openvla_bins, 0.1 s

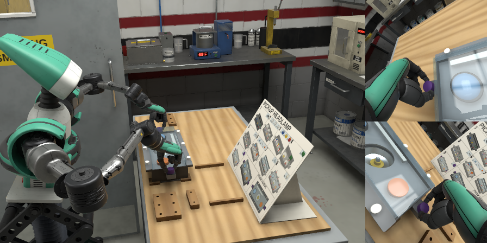R -47 173 1328, 4 91 41, 84 -25 48, 10, tips 15 30 124, 15 65 125, 7 44 68, -10 40 60, -21 40 55. L -110 30 1665, 4 92 40, -85 24 -47, 11, tips 15 -29 124, 16 -65 126, 6 -44 67, -9 -40 60, -21 -40 54. Base. Camera 773, -3 -92 -40

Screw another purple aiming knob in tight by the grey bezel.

128 128 128 128 134 131 0 128 128 128 128 128 128 128 128 127 128 129 127 128 129 127 128 128 128 128 133 130 0 129 123 126 129 132 126 128 128 127 128 127 127 128 127 127 128 128 128
